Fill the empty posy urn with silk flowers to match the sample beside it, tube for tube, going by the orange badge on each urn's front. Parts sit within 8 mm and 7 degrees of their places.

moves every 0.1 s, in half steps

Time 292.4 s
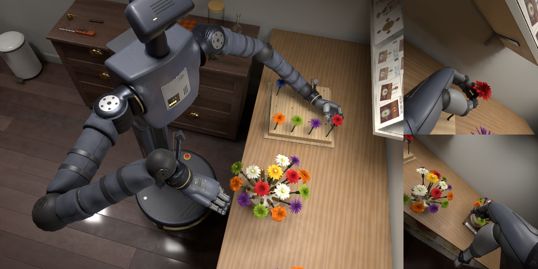C558 R495709324500600500598500480096t515488623i521606624m504606625r487607622l472604602e399686306 L643784439498510400400502502006t515464624i524443625m507444625r491459558l479459552e560734502

L500462502
L500452502r499499499l500499499
L496444500
L485438494496500500500
L468434484490500501500
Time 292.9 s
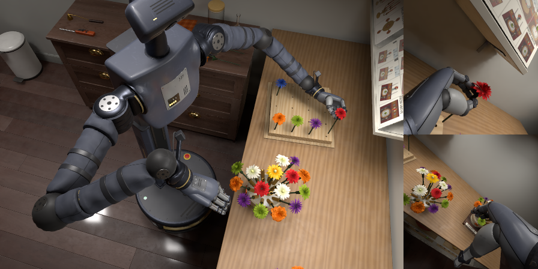C558 R495709324500600500598500480096t515488623i521606624m504606625r487607622l472604602e399686306 L641769438498508400400502502005t515464624i524443625m507444625r490458557l478458551e559726512

L445436474484502502500e484462549
L424440463479502504500e479468546
L410450458479498504500e475480539
L406464457484496502500
L408478457488496501500
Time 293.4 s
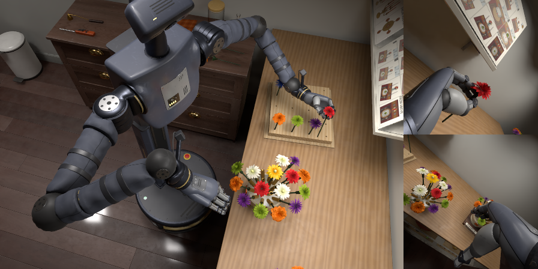C558 R495709324500600500598500480096t515488623i521606624m504606625r487607622l472604602e399686306 L620756428500493400400500500005t515463624i524443625m507444625r490458557l478458551e553719524

L408488457492494501500
L406494457494492499500
L403498455494492497500
L397500448494494495500e464552498
L392502443497494494500e459560491
